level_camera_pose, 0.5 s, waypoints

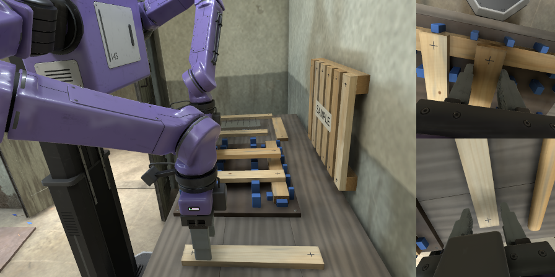R -40 352 383, 0 100 0, -12 0 -99, 47. L -32 317 702, 1 100 1, 14 -1 99, 39. Base. Camera 1193, -4 36 93, 100 10 0
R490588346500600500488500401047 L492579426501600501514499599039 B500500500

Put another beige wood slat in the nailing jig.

L491583419501600500514500599001
